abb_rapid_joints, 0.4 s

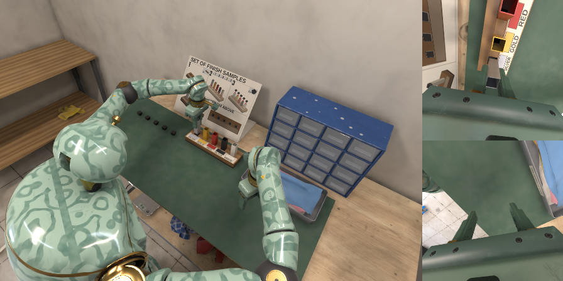R joints 116 35 -90 96 -118 121 110, 505 -162 162, -1 0 -100, 100 0 -1, 66. L joints 105 47 -87 82 -128 119 106, 569 308 103, 1 0 -100, -93 -36 0, 20. Torso joints 274. Base. Camera 137 -433 884, 40 57 -72, 85 -53 5
T_ROB_R: MoveAbsJ [115.6,35.4,-89.7,95.9,-117.7,121.1,110.2], vmax, fine, tool0;
T_ROB_R: g_MoveTo 66.3;
T_ROB_L: MoveAbsJ [105.2,46.9,-86.9,82.0,-128.2,119.5,105.8], vmax, fine, tool0;
T_ROB_L: g_MoveTo 20.3;
Set_torso [273.6];
Set_base [0.0,0.0,0.0];

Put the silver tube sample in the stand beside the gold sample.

T_ROB_L: MoveAbsJ [104.4,47.0,-86.7,82.1,-128.3,118.7,106.1], vmax, fine, tool0;
T_ROB_L: g_MoveTo 14.3;
Set_base [0.0,-0.1,0.0];
